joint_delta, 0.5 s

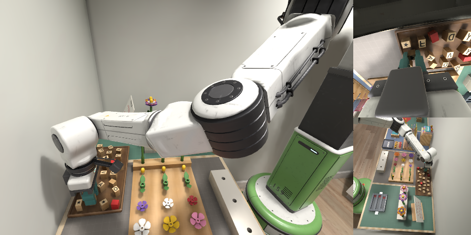R joints -30 67 108 79 111 70 133, 889 -57 42, 0 0 -100, -17 -99 0, 19. Torso joints 571. Base. Camera 798 305 508, -35 -79 -49, -93 36 8

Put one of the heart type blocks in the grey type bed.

R467553465609475569454494 B500500500
